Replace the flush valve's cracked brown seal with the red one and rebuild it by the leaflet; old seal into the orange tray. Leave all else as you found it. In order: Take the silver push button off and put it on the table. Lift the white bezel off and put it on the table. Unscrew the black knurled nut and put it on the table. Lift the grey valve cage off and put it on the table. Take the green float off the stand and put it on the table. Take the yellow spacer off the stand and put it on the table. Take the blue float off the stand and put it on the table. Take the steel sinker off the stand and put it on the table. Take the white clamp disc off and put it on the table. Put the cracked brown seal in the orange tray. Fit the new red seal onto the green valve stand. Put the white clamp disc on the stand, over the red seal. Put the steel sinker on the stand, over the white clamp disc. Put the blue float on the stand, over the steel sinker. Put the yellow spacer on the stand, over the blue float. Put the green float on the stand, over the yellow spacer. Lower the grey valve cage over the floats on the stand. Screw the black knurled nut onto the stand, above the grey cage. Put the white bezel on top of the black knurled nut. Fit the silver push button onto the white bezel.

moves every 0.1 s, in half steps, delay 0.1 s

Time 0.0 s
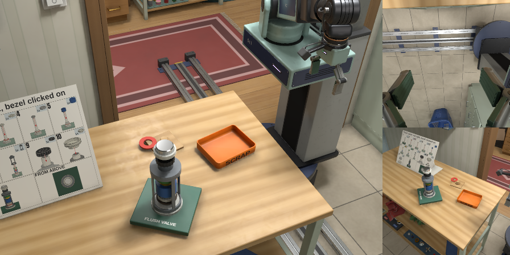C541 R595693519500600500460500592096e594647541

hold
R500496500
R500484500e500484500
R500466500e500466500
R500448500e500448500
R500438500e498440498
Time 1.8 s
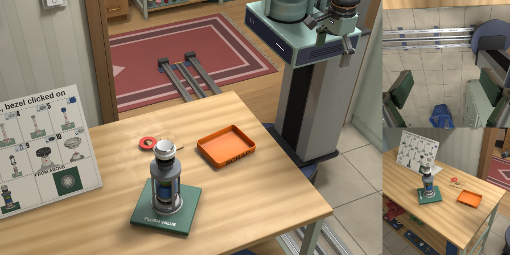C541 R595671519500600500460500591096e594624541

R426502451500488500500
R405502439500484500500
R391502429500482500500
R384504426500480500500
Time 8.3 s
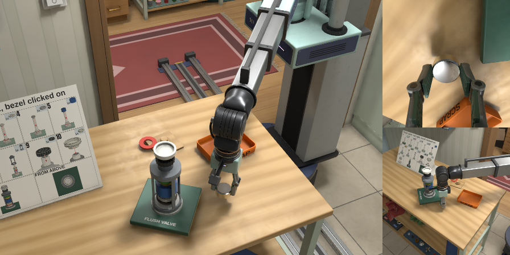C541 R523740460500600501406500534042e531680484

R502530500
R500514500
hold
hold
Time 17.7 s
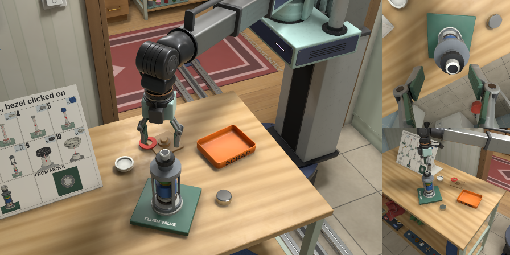C541 R482691455500600500598500481068e494638476

R507558493
R504538497
R500518500
hold
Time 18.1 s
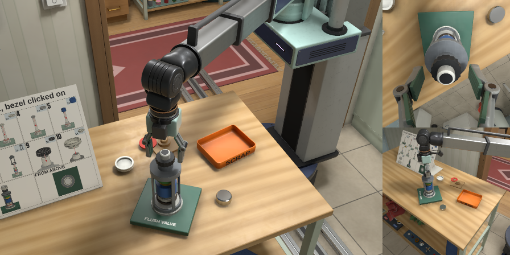C541 R484701453500600500597500477068e496647474

hold
hold
R500500500500500500467
hold
hold
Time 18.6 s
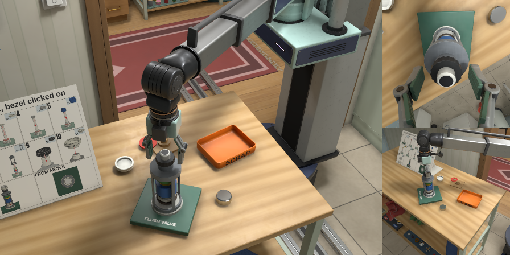C541 R484701453500600500597500477068e496648475

hold
hold
hold
R500500500500494500500
R500500500500456500500
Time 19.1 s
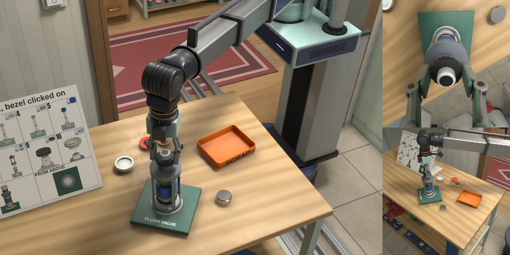C541 R484701453500600500597500477047e496648474

R500500500500410500500
R500500500500378500500
R500500500500366500500
R500500500500364500500
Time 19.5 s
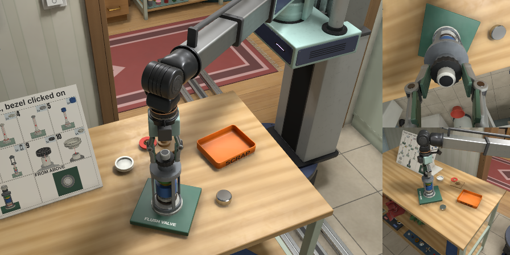C541 R484701453500600500598500519047e496648475

R502500500500364500500
R502500500500362500500
R502500500500362500500
R502500500500362500500
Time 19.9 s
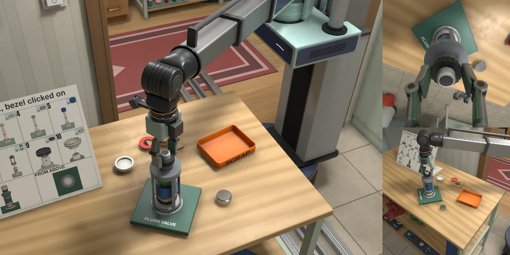C541 R484701453500600500562500578047e496648475

R502500500500362500500
R502500502500362500500
R502500502500362500500
R502500502502362500500
